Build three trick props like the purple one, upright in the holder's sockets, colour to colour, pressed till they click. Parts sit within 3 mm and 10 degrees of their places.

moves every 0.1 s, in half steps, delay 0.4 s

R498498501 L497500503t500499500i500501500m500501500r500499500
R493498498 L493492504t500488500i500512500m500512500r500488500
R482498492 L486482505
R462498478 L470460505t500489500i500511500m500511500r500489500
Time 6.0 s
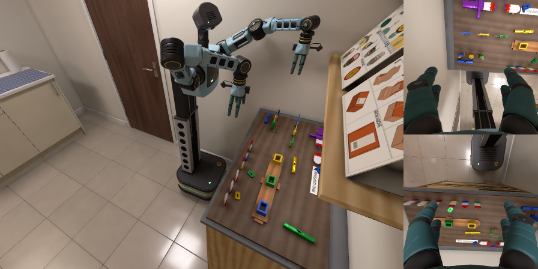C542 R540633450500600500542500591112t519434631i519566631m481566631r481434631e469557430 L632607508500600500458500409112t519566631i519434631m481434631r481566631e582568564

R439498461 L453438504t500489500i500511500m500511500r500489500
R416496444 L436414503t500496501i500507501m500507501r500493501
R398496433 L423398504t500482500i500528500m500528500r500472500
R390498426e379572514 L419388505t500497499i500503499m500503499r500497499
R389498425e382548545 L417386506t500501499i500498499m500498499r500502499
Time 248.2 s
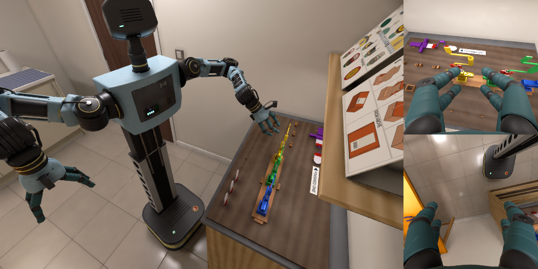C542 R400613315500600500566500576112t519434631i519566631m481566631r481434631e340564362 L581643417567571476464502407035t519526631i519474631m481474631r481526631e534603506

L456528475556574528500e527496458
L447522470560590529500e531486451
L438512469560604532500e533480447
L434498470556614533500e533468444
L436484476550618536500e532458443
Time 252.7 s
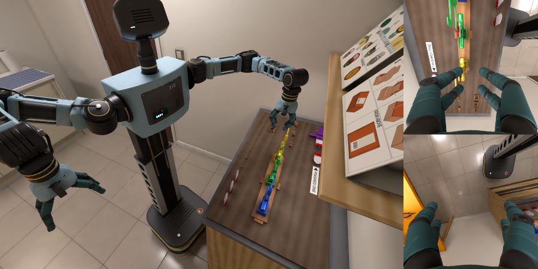C542 R410613310500600500566500576112t519434631i519566631m481566631r481434631e350563357 L590632415499600499412499547027t519522631i519479631m481479631r481522631e555586483

L523514520
L508508509
hold
hold
hold
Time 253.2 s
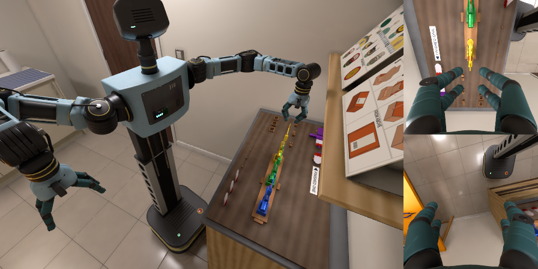C542 R410613310500600500566500575112t519434631i519566631m481566631r481434631e349563357 L604634426499600500412500547027t519522631i519479631m481479631r481522631e555586484

hold
L496514501t500494500i500505500m500505500r500495500
L496528501500502500500
L494538502t500494500i500505500m500505500r500495500
L497534503t500494500i500505500m500505500r500495500
L497522503t500494500i500505500m500505500r500495500
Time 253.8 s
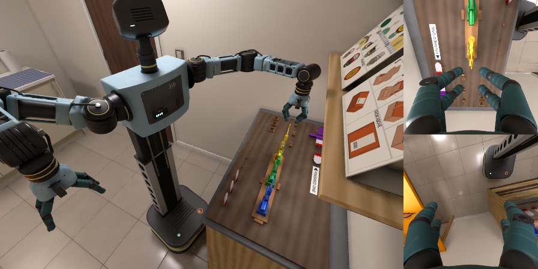C542 R410613310500600500566500575112t519434631i519566631m481566631r481434631e349562357 L604635427500600500412500547027t519522631i519479631m481479631r481522631e554586485

Lt500494500i500505500m500505500r500495500
Lt500494500i500505500m500505500r500495500
Lt500494500i500505500m500505500r500495500
Lt500495500i500505500m500505500r500495500
Li500505500m500505500r500495500
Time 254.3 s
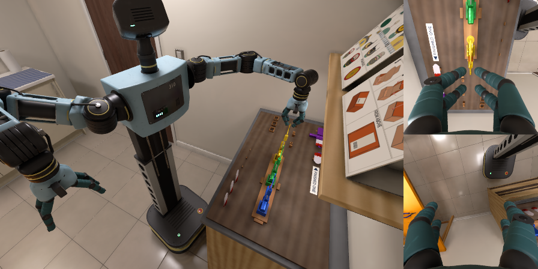C542 R410613310500600500566500575112t519434631i519566631m481566631r481434631e349562357 L604641427500600500412500548009t519512631i519486631m481486631r481514631e554588485

Lt500499499i500500499m500505500r500495500
Lt500488493i500518491m500515492r500485492
Lt500477486i500532479m500529480r500471480
Lt500471479i500542466m500538466r500462466
Lt500472480m500537468r500463468
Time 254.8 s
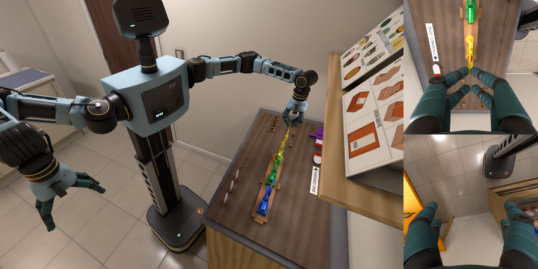C542 R410613310500600500566500575112t519434631i519566631m481566631r481434631e349562357 L604641427500600500412500548000t519506632i519490632m481493631r481508631e554588485

Lt500473481
hold
hold
L498502501
L498504501
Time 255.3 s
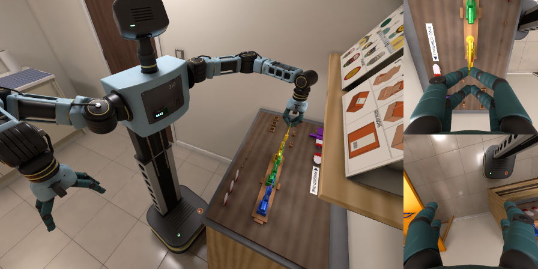C542 R410613310500600500566500575112t519434631i519566631m481566631r481434631e349562357 L604641427500600500412500548000t519504630i519492631m481496630r481505630e554588485

L498508501
L498508501
L498510501
L498514501
L498516501
L500518503
hold
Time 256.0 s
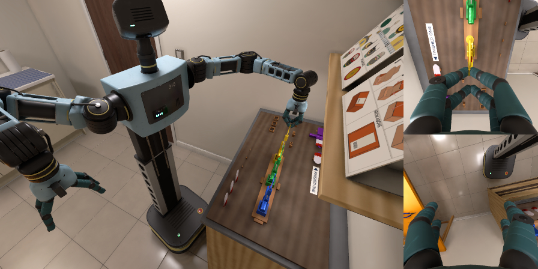C542 R409613310500600500566500575112t519434631i519566631m481566631r481434631e349562357 L604642427500600500412500548000t519504630i519492631m481496630r481505630e554588485

L504502502500500500500
L504502502
hold
L501502502503500500500
hold
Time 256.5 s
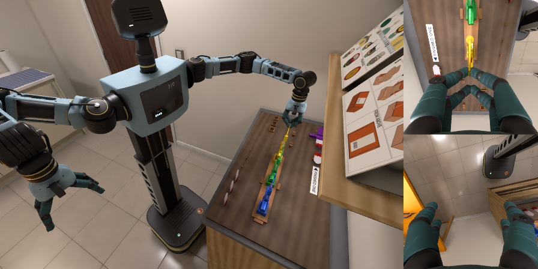C542 R409613310500600500566500576112t519434631i519566631m481566631r481434631e350562357 L603642427500600499412501548000t519504630i519492631m481496630r481505630e554588485

hold
Lt500474482i500539469m500535471r500465471
L497502503t500487493i500521489m500519489r500481489
L497498503t500501500i500499500m500499500r500501500
L497488503t500502500i500498500m500498500r500502500
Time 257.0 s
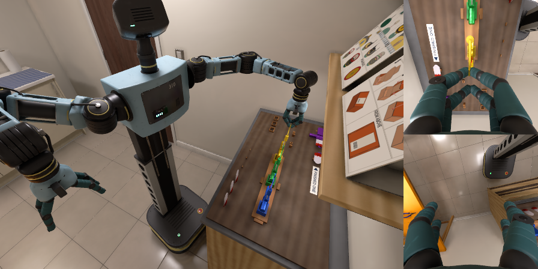C542 R410613310500600500566500575112t519434631i519566631m481566631r481434631e350562357 L604642427500600499412501548000t519504630i519492631m481496630r481505630e554588485

L498474501t500504500i500496500m500496500r500504500
L497460500t500512500i500489500m500489500r500511500
L492450497t500520500i500482499m500484500r500516500
L475454484t500516501i500488500
L455466467t500508501i500494500m500490501
L428486446r500505500
